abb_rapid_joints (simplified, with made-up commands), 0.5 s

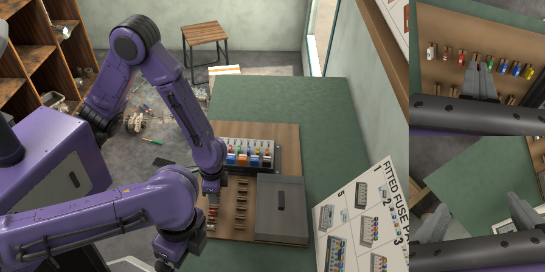R joints 140 6 55 78 115 98 -158, 489 2 293, 0 0 -100, 0 100 0, 94. L joints 154 9 -6 129 -5 -28 31, 386 296 57, 0 0 -100, -38 93 0, 4. Torso joints 748. Base. Camera 701 -223 905, -39 61 -69, 88 47 -7
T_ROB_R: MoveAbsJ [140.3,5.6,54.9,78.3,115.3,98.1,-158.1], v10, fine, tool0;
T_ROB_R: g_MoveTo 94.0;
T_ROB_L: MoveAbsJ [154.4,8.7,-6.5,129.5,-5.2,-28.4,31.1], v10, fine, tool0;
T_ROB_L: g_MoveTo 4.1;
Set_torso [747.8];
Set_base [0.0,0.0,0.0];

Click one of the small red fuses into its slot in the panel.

T_ROB_L: MoveAbsJ [159.8,10.3,-16.6,123.5,4.2,-39.9,40.4], v150, fine, tool0;
T_ROB_L: g_MoveTo 0.0;
Set_base [0.2,0.0,0.0];
